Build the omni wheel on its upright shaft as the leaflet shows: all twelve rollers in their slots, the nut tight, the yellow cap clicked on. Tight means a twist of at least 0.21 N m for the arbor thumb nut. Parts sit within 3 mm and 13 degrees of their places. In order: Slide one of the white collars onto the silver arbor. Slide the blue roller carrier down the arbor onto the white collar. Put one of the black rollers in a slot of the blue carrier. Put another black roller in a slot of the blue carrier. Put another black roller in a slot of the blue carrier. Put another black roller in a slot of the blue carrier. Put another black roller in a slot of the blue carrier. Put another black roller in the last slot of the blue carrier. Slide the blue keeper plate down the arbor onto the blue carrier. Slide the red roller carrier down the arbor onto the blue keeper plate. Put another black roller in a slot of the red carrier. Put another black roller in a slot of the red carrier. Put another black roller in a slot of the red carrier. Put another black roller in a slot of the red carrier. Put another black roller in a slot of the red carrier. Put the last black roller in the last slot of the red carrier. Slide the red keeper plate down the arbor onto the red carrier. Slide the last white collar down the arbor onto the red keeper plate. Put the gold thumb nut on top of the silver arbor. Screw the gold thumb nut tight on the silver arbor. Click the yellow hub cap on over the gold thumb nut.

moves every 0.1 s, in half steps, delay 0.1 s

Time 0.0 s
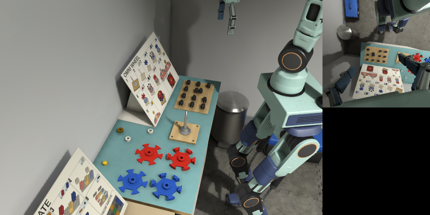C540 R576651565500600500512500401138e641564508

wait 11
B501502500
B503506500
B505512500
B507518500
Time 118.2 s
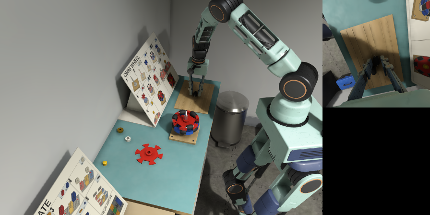C540 R551741569500600500404500528031e561606511

hold
R500500500500500500469
hold
hold
hold
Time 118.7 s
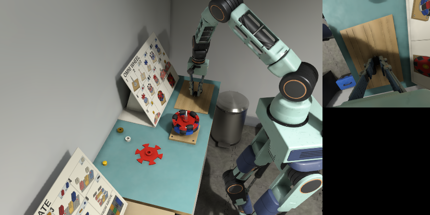C540 R551741569500600500404500528021e562606511

hold
hold
R501492495
R501476486
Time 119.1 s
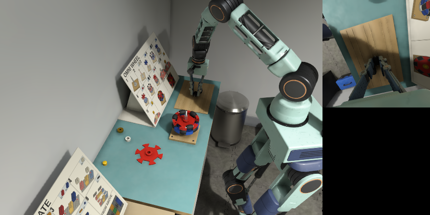C540 R551741569500600500404500528021e561606511

R501462464
R504460434
R504464411
R506468403
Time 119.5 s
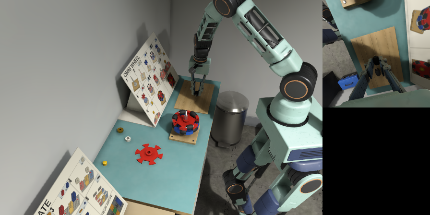C540 R551733558499600501404499528021e564598504

R508470401
R508472401
R506472403
R506472403
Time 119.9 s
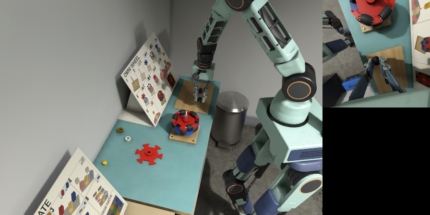C540 R553727536499600501404499528021e569586489

R505472401499498498500
R506474403
R502474403
R498472401497500499500
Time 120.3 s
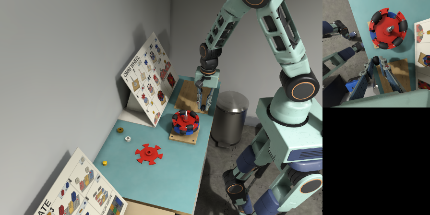C540 R554721514499600501404499527021e576578474

R481478415
R459488441
R454502467
R471516487
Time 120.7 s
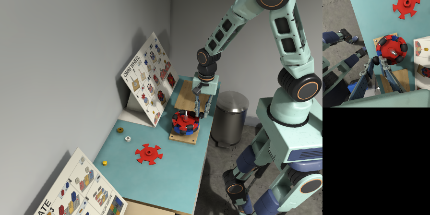C540 R548717498500600500404500527021e582574463

R489518497
R497510502
hold
R500500500
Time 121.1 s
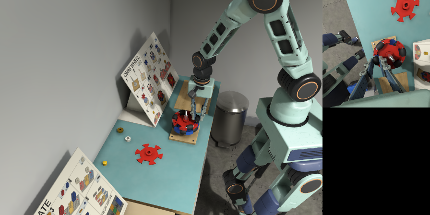C540 R545720497500600500404500527021e578576462

hold
R500504500
R500510500
R500514500
R500516500
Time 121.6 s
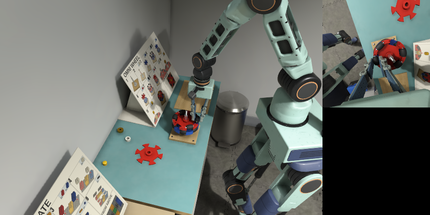C540 R545721497500600500404500527021e577577463

R500514500
R501510502
R500506500
hold
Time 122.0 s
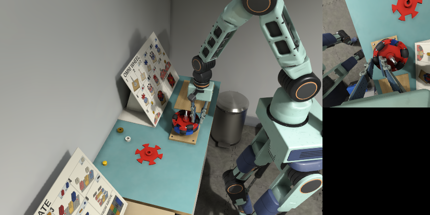C540 R545724498500600500404500527021e575578464

hold
hold
R500500500500500500510
hold
hold
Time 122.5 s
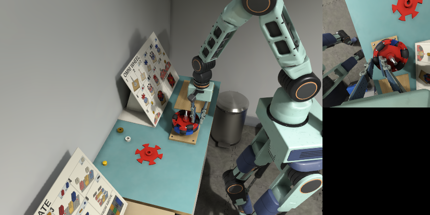C540 R545724497500600500404500527022e575578464

hold
R501488502
R503466501
R509460515
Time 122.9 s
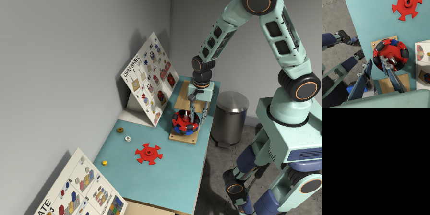C540 R545723498500600500404500527031e575578464

R521474546
R524496577
R519514596e471518548
R513522602e461528555
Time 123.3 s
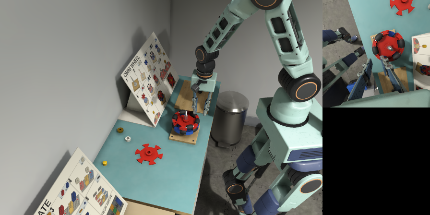C540 R549718507499600500404499527031e579575467

R514524604502498499500
R514524604
R513524605
R513524605
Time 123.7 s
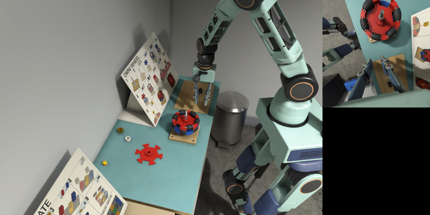C540 R552723529500600500404500526031e571582481

R513524605
R513524605
R513524605501498502500
R512524600
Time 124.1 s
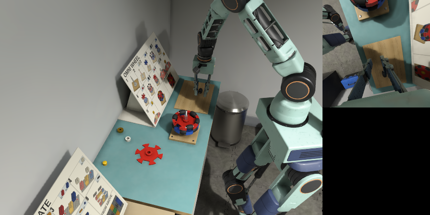C540 R555728553500600500404500526031e567591497

R511524591
R508524568
R506520544
R502512522
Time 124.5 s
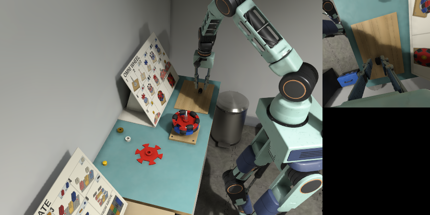C540 R558734572500600499403500525031e566601511

R501506509
hold
hold
hold
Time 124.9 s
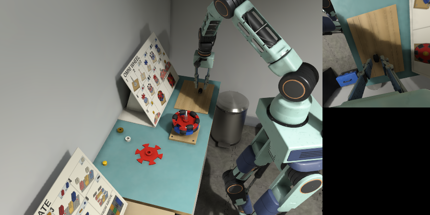C540 R558735575500600500403500526031e566603514

R500514500
R500528500
R500528500
R500520500
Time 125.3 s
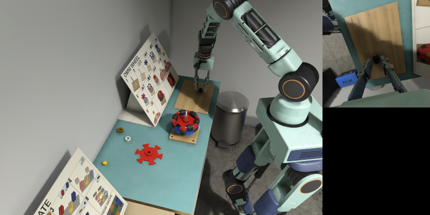C540 R558739575500600500403500526031e566605515

R501510502
hold
R502502499
hold
